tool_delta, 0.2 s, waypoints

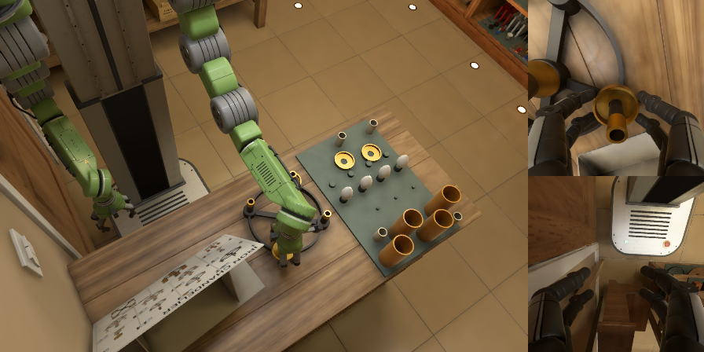R -387 1327 539, 0 100 0, 80 0 60, 70, tips 18 -43 147, 18 43 147, -18 43 147, -18 -43 147. L 148 1130 378, 0 100 -1, 21 -1 -98, 59, tips 19 37 146, 18 -38 146, -18 -37 146, -18 37 146. Base. Camera 2029, 7 88 48, 100 -8 0

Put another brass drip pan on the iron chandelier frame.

R500500500500500500501t500500500i500500500m500500500r500500500 L500500500500500500506t500502500i500497500m500497500r500503500 B500500500
